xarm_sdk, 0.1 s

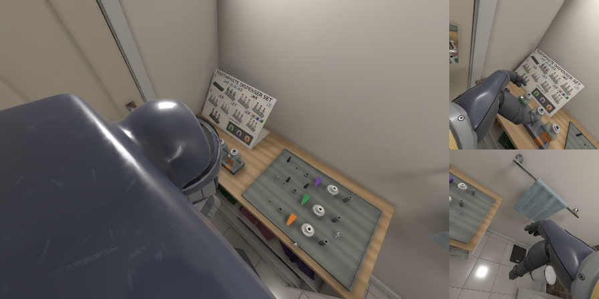R 412 -360 335, 0 0 -100, 100 9 0, 96, tips 15 -12 123, 21 106 124, 4 106 125, -13 107 122, -28 104 102. L 169 552 258, 88 -22 -43, -24 -97 0, 76, tips 15 -3 124, 24 -93 125, 6 -95 125, -10 -40 66, -21 -39 60. Base. Head 58 53. Camera 71 63 766, 32 50 -80, 85 -53 0
right.set_servo_cartesian([411.9, -359.5, 335.0, -180.0, 0.1, 95.0])
right.set_gripper_position(850)
right.move_thumb(15.0, -12.0, 123.1)
right.move_index(21.1, 105.7, 124.2)
right.move_middle(4.0, 106.2, 125.3)
right.move_ring(-12.5, 106.7, 121.6)
right.move_little(-28.1, 104.4, 102.2)
left.set_servo_cartesian([168.9, 551.7, 258.0, -179.6, -64.6, -14.4])
left.set_gripper_position(673)
left.move_thumb(15.1, -3.2, 124.2)
left.move_index(23.6, -93.5, 125.3)
left.move_middle(6.5, -95.0, 125.2)
left.move_ring(-10.2, -40.3, 66.3)
left.move_little(-21.1, -39.2, 59.6)
base.move(0.0, 0.0, 0.0)
head.move(57.9, 53.5)

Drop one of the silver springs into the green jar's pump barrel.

right.set_servo_cartesian([412.0, -360.0, 334.8, -180.0, 0.1, 95.0])
right.move_thumb(14.9, -11.9, 123.1)
left.set_servo_cartesian([198.9, 497.7, 250.5, -179.6, -59.9, -23.9])
left.set_gripper_position(465)
left.move_thumb(15.1, -18.2, 124.2)
left.move_index(23.6, -81.5, 125.3)
left.move_middle(6.5, -83.0, 125.2)
left.move_ring(-10.3, -39.9, 65.9)
left.move_little(-21.5, -39.3, 58.8)
base.move(0.0, 0.1, 0.0)
head.move(57.8, 53.4)
